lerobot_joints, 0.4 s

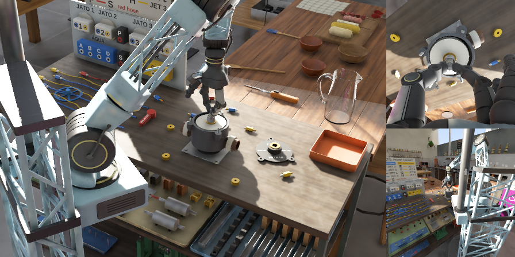R joints 21 36 56 117 -40 49 -32, 581 217 993, 0 -1 -100, -1 100 -1, 7, tips 0 -18 175, 30 113 166, 0 12 178, -30 112 168. Torso joints 519. Base. Camera -321 -1158 2010, 43 71 -56, 87 -50 4
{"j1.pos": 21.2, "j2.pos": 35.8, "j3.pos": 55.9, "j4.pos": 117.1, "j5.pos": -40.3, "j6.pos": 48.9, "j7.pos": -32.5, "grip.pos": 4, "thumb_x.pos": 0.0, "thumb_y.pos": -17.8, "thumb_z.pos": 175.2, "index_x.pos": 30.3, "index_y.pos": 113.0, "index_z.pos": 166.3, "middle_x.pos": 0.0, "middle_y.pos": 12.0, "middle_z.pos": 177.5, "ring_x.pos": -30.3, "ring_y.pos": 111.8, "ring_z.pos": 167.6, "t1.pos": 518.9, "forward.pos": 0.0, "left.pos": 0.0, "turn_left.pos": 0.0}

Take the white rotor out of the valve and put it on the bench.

{"j1.pos": 23.8, "j2.pos": 32.8, "j3.pos": 59.2, "j4.pos": 115.6, "j5.pos": -36.2, "j6.pos": 52.5, "j7.pos": -35.6, "grip.pos": 0, "thumb_x.pos": 0.0, "thumb_y.pos": -7.3, "thumb_z.pos": 170.6, "index_x.pos": 30.3, "index_y.pos": 99.7, "index_z.pos": 174.5, "middle_x.pos": 0.0, "middle_y.pos": -4.3, "middle_z.pos": 170.0, "ring_x.pos": -30.3, "ring_y.pos": 107.4, "ring_z.pos": 170.0, "t1.pos": 518.9, "forward.pos": 0.0, "left.pos": 0.1, "turn_left.pos": 0.0}
